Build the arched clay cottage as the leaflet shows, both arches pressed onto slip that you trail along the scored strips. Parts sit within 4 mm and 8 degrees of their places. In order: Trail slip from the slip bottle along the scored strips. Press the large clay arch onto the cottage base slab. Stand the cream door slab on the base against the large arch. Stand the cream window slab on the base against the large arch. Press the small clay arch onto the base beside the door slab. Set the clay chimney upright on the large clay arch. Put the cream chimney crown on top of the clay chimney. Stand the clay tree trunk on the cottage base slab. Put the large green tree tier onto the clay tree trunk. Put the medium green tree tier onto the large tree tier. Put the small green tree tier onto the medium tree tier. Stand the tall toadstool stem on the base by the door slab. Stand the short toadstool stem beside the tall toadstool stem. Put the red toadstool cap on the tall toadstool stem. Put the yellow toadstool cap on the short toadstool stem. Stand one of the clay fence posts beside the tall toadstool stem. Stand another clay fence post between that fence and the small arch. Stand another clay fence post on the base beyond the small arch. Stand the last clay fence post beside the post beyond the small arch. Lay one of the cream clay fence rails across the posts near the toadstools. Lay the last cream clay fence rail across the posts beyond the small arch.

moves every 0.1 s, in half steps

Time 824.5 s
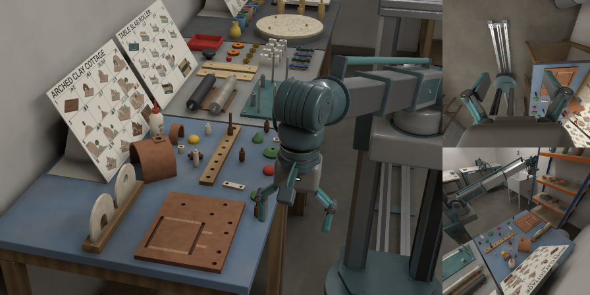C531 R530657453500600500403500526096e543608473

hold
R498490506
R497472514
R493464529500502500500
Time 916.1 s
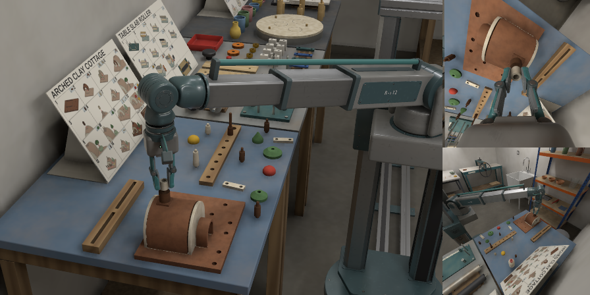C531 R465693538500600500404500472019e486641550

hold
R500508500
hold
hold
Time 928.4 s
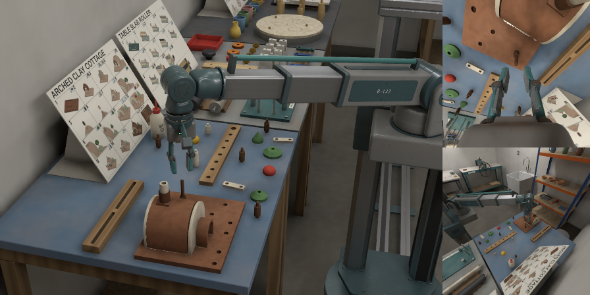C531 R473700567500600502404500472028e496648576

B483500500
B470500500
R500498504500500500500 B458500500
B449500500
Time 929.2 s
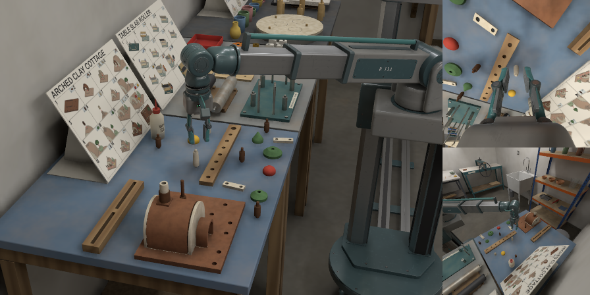C531 R484700608500600502404500472028e506648613

B439500500
B445499499
B452499499
B462500500
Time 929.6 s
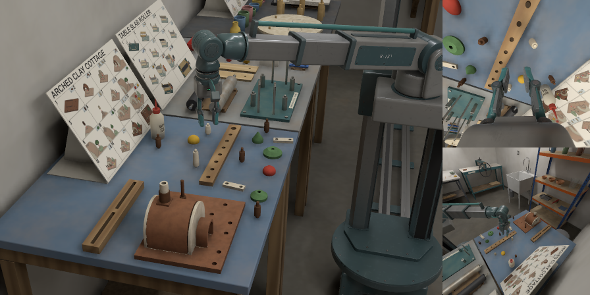C531 R489700631500600502404500472028e512648637

B473500500
B486500500
hold
hold
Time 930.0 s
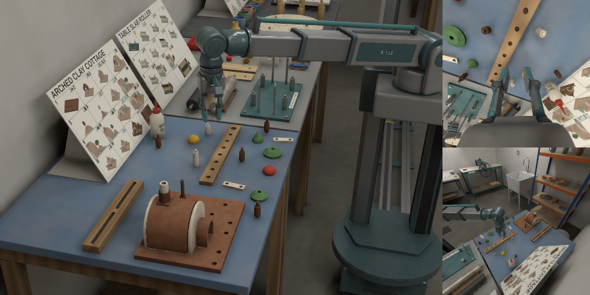C531 R491700636500600502404500472028e514648644

hold
hold
hold
hold
R511480500
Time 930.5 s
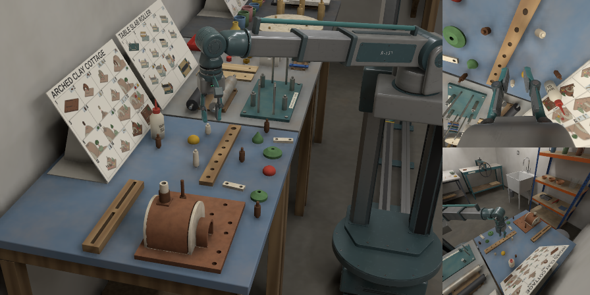C531 R491700636500600502404500472028e514648644

R525464501500500500540
R559466501500500500540
R590484500498502499540
R615508501498502499538
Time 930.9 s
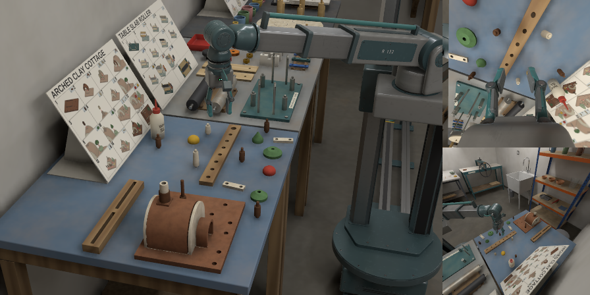C531 R499696636500600502404500472050e522644644

R626526501
R628544502
R626556501498502499500
R615570501
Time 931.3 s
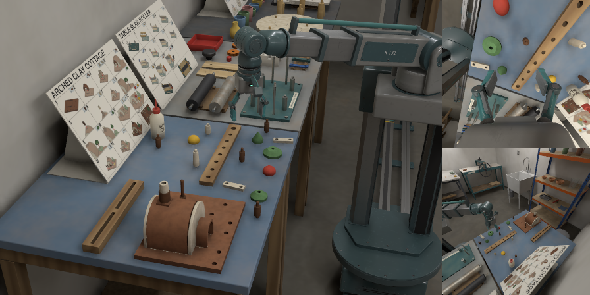C531 R520702636500600501404500473075e543650646

R603580501
R578586502498502499500
R555584502
R532570501
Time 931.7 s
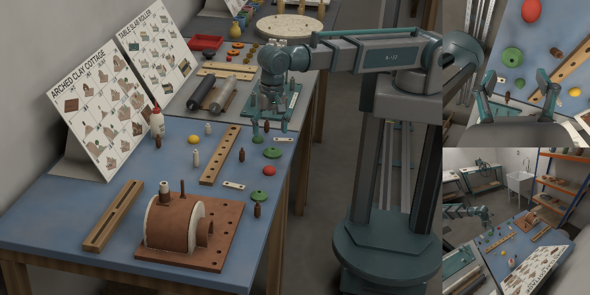C531 R535716636500600500403500474075e557662648

R515552499
R504530500
hold
hold
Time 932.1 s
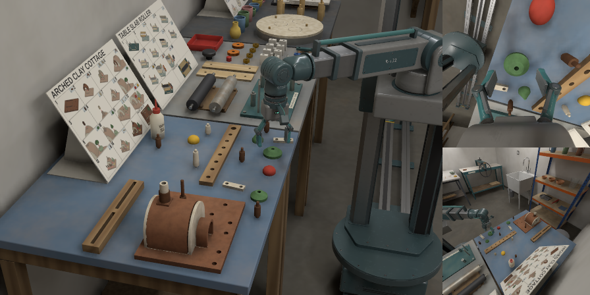C531 R537723636500600500403500475075e559668648

hold
R501518498
R501536498
R501546498
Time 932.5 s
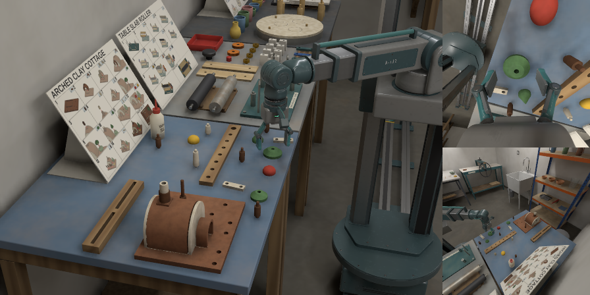C531 R537726636500600500403500475075e559670648

R500542500
R500526500
hold
hold
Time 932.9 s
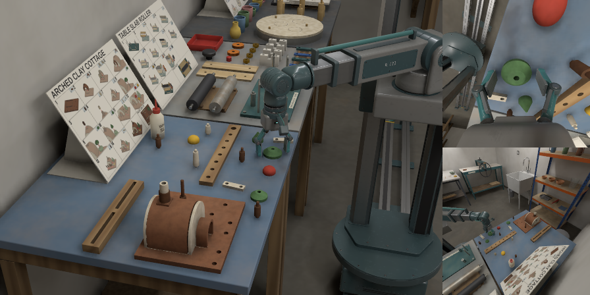C531 R537731636500600500403500475075e559674648

hold
R500500500500500500460
R500500500500500500460
R500500500500500500460
hold
R500500500500500500460
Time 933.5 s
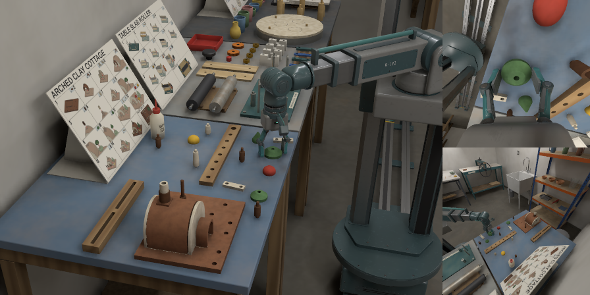C531 R537731636500600500403500475057e559674648

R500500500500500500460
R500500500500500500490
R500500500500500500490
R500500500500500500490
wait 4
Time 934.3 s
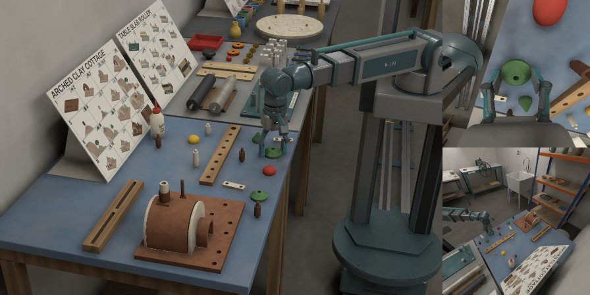C531 R537731636500600500403500475056e559674648

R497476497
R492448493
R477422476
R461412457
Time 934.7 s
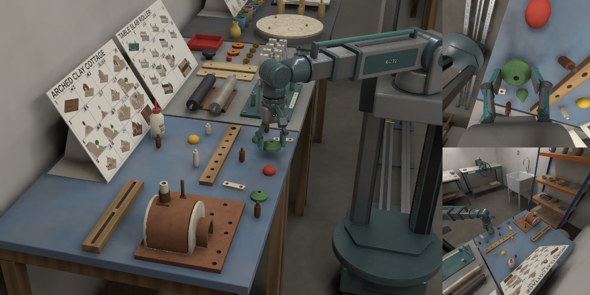C531 R535722634500600500403500475057e558669647

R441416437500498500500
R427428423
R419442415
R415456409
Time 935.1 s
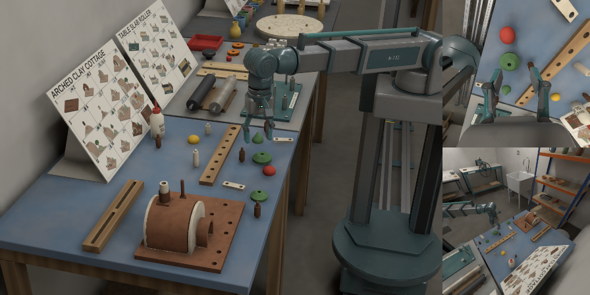C531 R523710621500600500403500474049e546657636

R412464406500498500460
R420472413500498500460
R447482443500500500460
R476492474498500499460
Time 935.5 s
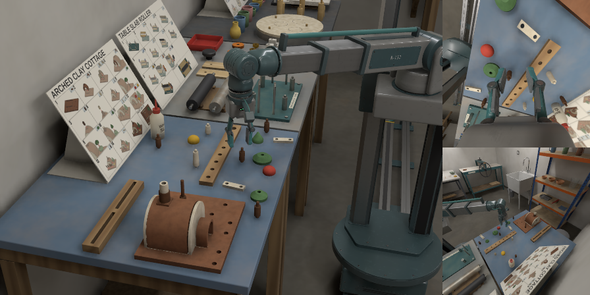C531 R511705608500600501404501473034e532652622

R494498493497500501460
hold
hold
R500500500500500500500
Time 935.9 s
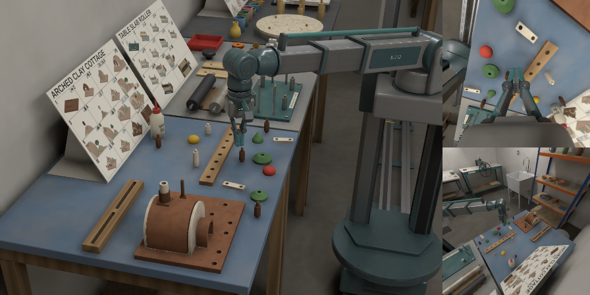C531 R510705608500600500404500473000e531652621

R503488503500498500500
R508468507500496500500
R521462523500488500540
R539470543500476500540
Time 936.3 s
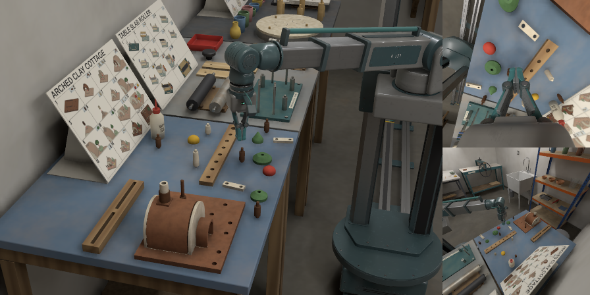C531 R512701610500600500405500469000e533649623

R555496562500466500540
R566524573500458500540
R564550572500456500540
R557572563500454500540
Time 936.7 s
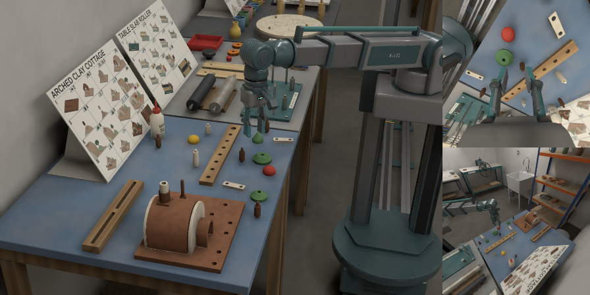C531 R523705622500600499415500447040e543651633

R545584550502458501540
R530586533502462501528
R518576520500472500500
R507560509501484498500
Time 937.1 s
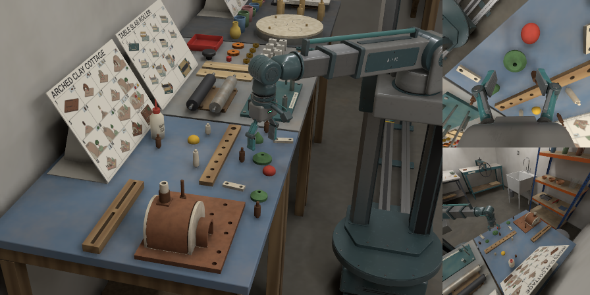C531 R528719627500600500428500431075e550663640

R503540503500492500500
hold
hold
hold
hold
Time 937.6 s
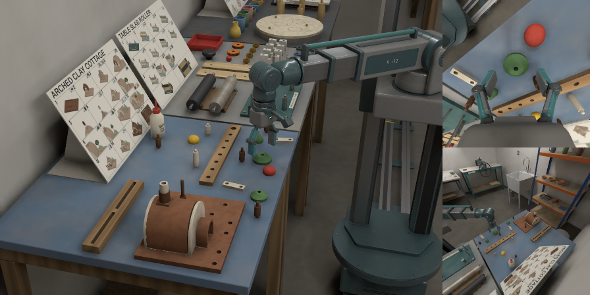C531 R528723627500600500429500429075e550668640

R500520500
R502538501
R502546501
R503540499
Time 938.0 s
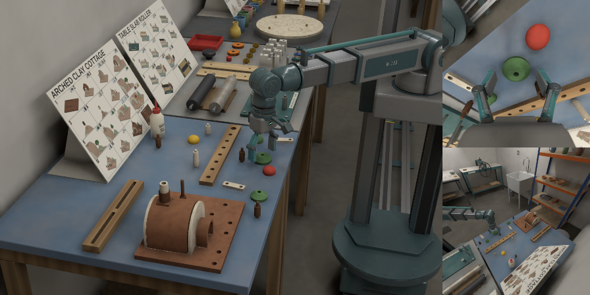C531 R529728628500600500429500429075e550672640

R501526498
hold
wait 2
R500500500500500500460
R500500500500500500460
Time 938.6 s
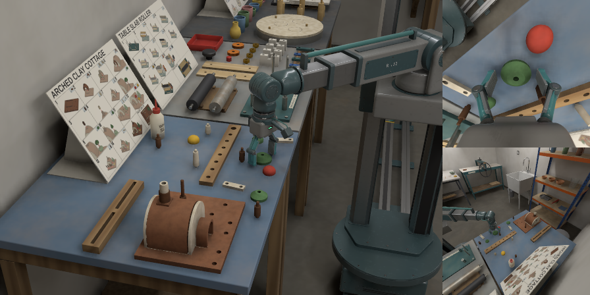C531 R529731627500600500429500429075e550674640

R499500502500500500460
hold
R500498500500500500460
R500498500500500500460
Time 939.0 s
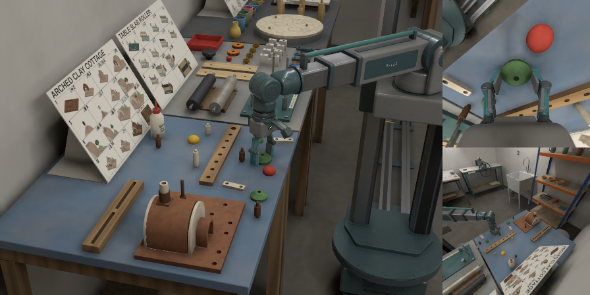C531 R529731628500600500429500429055e550674640

R500498500500500500490
R500500500500500500490
R500500500500500500490
hold
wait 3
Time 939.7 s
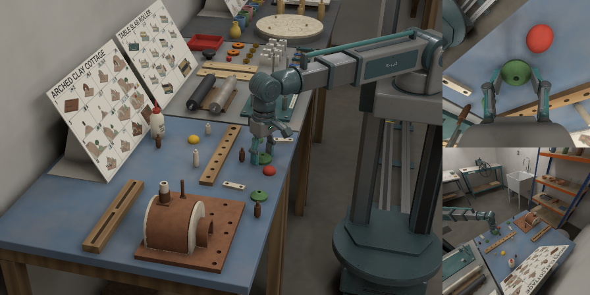C531 R529731627500600500429500429054e550674640

R499474497
R493446491
R477418476
R461406457
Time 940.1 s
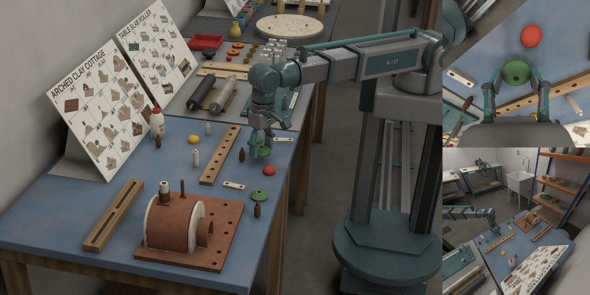C531 R527722625500600500429500429054e549668639

R442408439
R429416423
R420430413
R416442408500498500500
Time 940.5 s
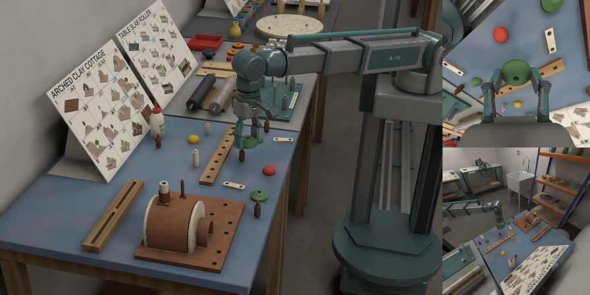C531 R515708612500600500429500429054e537656627

R414450407
R412454406
R411458403
R411460403
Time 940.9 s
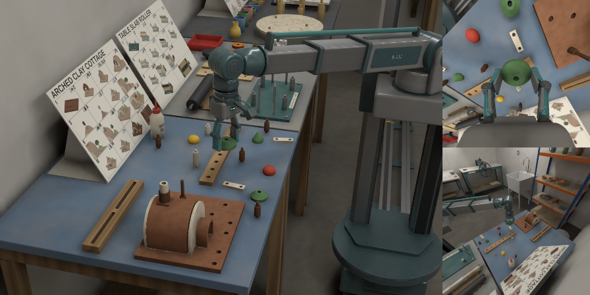C531 R500700596500600500430500429054e522648612

R409464403500498500500
R409470403
R410486401
R413502404
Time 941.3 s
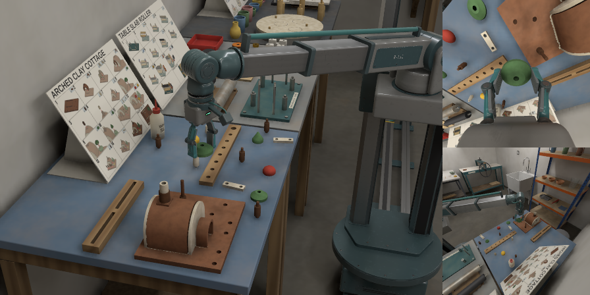C531 R484696579500600501430501428054e506643595

R425526417
R441542437
R462548460
R479542477
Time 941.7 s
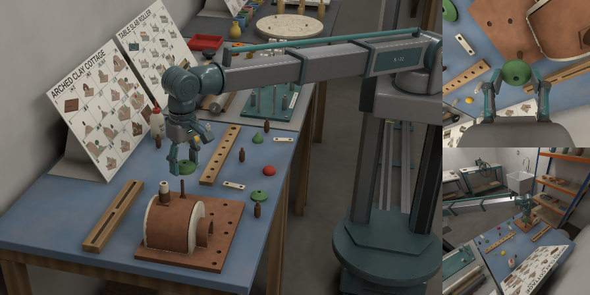C531 R474702569500600501431501428054e495648584

R491526490
hold
hold
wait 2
R498506499
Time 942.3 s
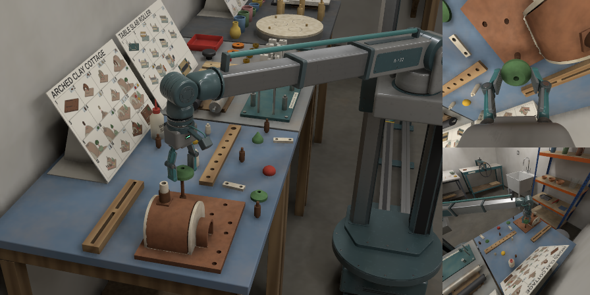C531 R474705568500600500431500428054e494651583

R496512499
R496516499
R496514499
R498512499
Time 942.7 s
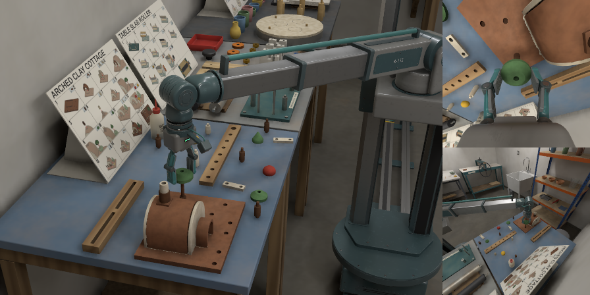C531 R473707568500600500431500428054e493653582

R498510499
R498512499
R500514500
R500524500
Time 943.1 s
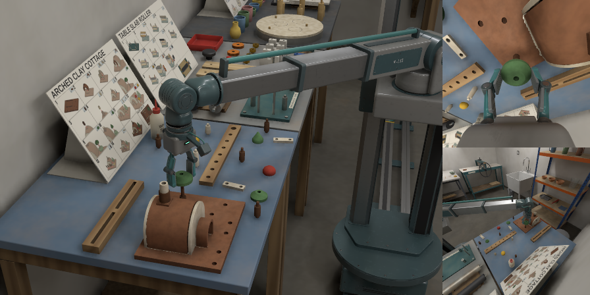C531 R473709568500600500431500428054e493655582

R500532500
R500542500
R500546500
R500542500
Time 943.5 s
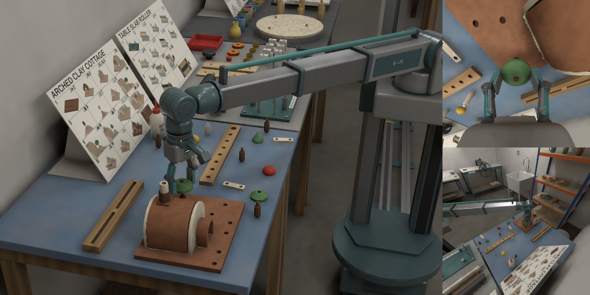C531 R473716568500600500431500428054e493661582

R500536500
R500528500
R500520500
R500512500
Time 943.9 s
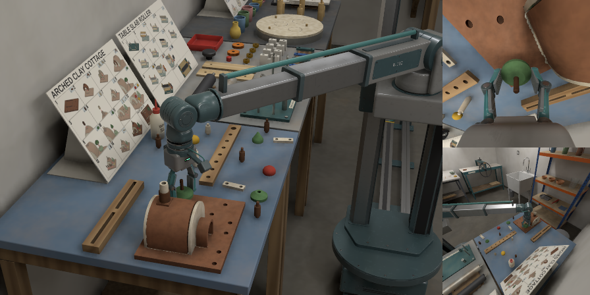C531 R473721568500600500431500428054e493665582

hold
R500504500
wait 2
R500504500500498500512
hold
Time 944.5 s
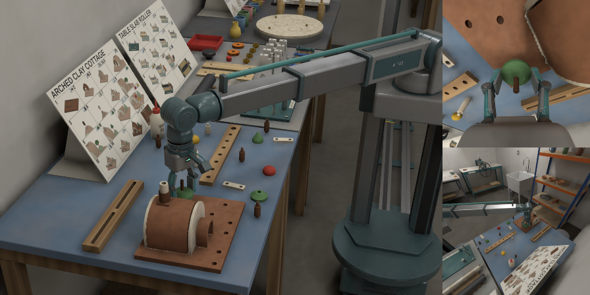C531 R473721568500600500431500428055e493666582

hold
hold
hold
hold
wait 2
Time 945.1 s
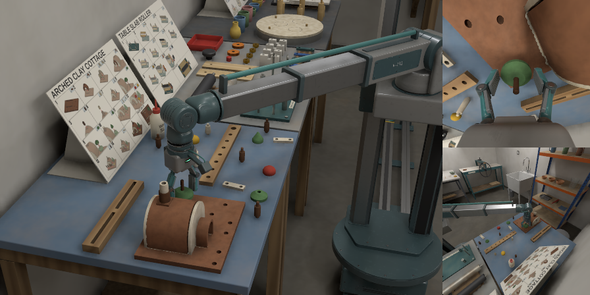C531 R473722568500600500431500427066e493666582

R500474500
R502446501500502500500
R518416505500506500500
R539406511500512500500
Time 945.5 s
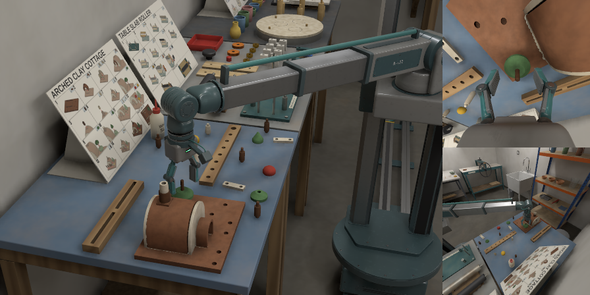C531 R474712568500600500430500429066e494660582

R573418517500522500500
R600442524500530500500
R622470528500534500500
R630492531500536500500
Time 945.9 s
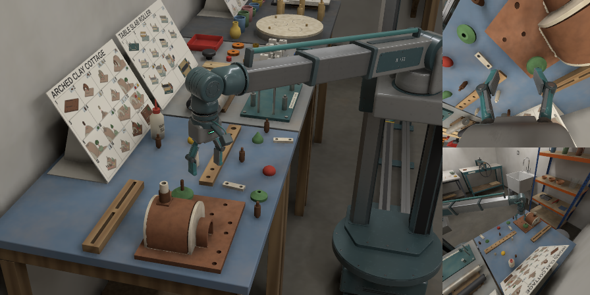C531 R491703572500600500419500442066e508650586

R632512531501538498500
R630526531501538498500
R624544528501536498500
R612558526500536500500
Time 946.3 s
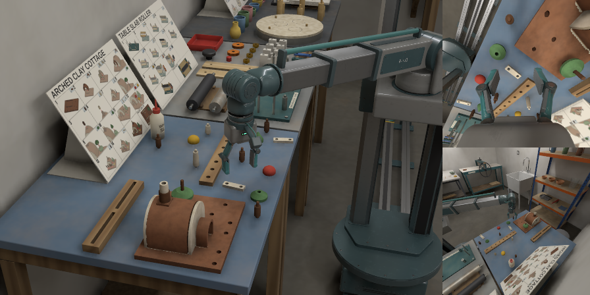C531 R513708577500600500408500461066e529653592

R588572521498530499500
R561576515498524499500
R533566508
R516552502500508500500
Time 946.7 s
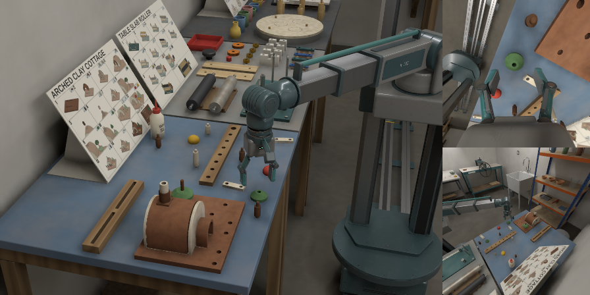C531 R523720580500600500404500473066e541664597

R506530500
hold
hold
hold
R502520501
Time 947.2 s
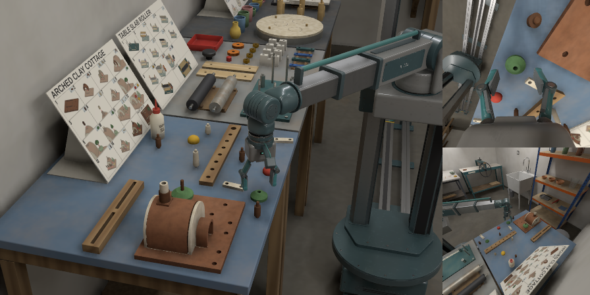C531 R524722580500600500403500475066e542667597

R504538500
R504548500
R503542499
R500526500
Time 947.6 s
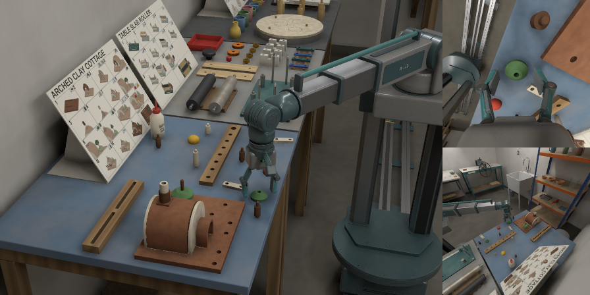C531 R524729580500600500403500474066e543673597

hold
hold
R500500500500500500460
R500500500500500500460
